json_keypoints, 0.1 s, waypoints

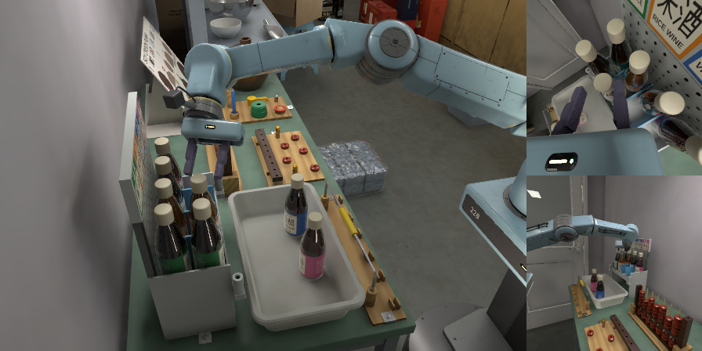R 793 -45 302, 32 74 -59, 92 -39 0, 42. Base. Camera 781 545 726, -15 -78 -61, -98 20 -2
{"arm": {"points": [755.6, -134.2, 373.0, 764.9, -33.3, 301.5, 821.9, -57.6, 301.6]}, "base": [0.0, 0.0, 0.000]}

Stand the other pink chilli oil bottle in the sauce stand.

{"arm": {"points": [738.6, -146.3, 389.7, 749.6, -45.6, 318.3, 806.3, -70.9, 318.5]}, "base": [0.1, 0.0, 0.000]}
